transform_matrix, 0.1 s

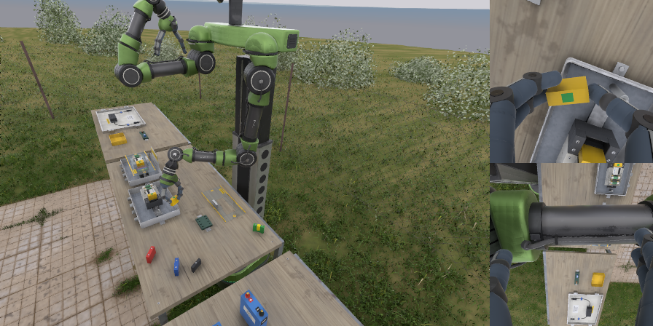R 241 -241 1631, 0 0 -100, 100 0 0, 126, tips 0 -75 146, 12 74 147, -12 74 147. L 451 36 984, -5 14 -99, 99 12 -3, 32, tips 0 25 144, 12 -19 145, -12 -30 147. Base. Camera 814 943 1800, -58 -62 -54, -75 66 4
right matrix: 0.000 1.000 -0.002 0.241 1.000 0.000 0.000 -0.241 0.000 -0.002 -1.000 1.631; gripper: 0.126; thumb: 0.000 -0.075 0.146; index: 0.012 0.074 0.147; middle: -0.012 0.074 0.147
left matrix: -0.111 0.993 -0.048 0.451 0.984 0.117 0.136 0.036 0.141 -0.033 -0.990 0.984; gripper: 0.032; thumb: 0.000 0.025 0.144; index: 0.012 -0.019 0.145; middle: -0.012 -0.030 0.147
base: 0.000 0.000 0.000

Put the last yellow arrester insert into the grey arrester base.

right matrix: 0.000 1.000 -0.002 0.241 1.000 0.000 -0.001 -0.241 -0.001 -0.002 -1.000 1.631
left matrix: 0.180 0.984 -0.001 0.498 0.975 -0.179 0.134 -0.029 0.132 -0.026 -0.991 0.991; gripper: 0.017; thumb: 0.000 0.017 0.142; middle: -0.012 -0.016 0.144
